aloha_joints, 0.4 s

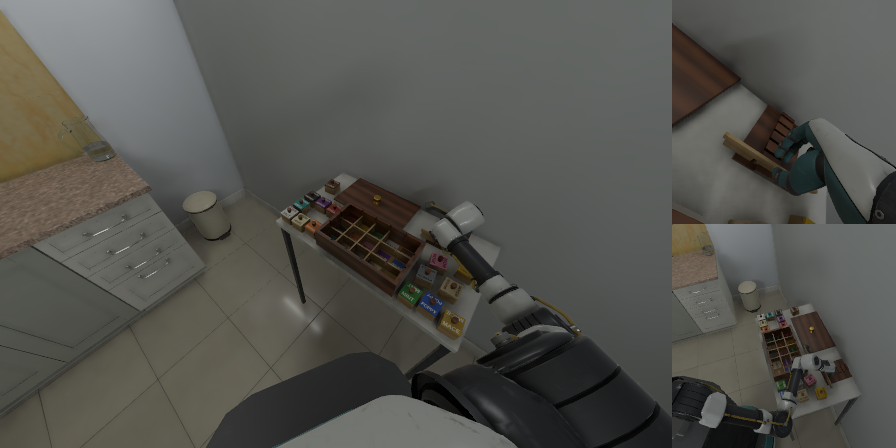R joints 1 46 86 13 -69 63, 407 -594 63, -1 0 -100, 51 -86 0, 13, tips 15 33 124, 24 60 125, 6 61 125, -10 40 66, -21 39 60. Torso joints 447. Base. Camera 65 -34 699, 63 -23 -74, -35 -94 0
[0.013, 0.800, 1.502, 0.225, -1.209, 1.104, 0.14, 0.015, 0.033, 0.124, 0.024, 0.060, 0.125, 0.006, 0.061, 0.125, -0.010, 0.040, 0.066, -0.021, 0.039, 0.060, 0.447, 0.000, 0.000, 0.000]

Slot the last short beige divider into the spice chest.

[0.004, 0.794, 1.495, 0.215, -1.187, 1.113, 0.14, 0.015, 0.032, 0.124, 0.024, 0.060, 0.126, 0.006, 0.061, 0.125, -0.010, 0.040, 0.066, -0.021, 0.038, 0.059, 0.447, 0.000, 0.000, 0.000]
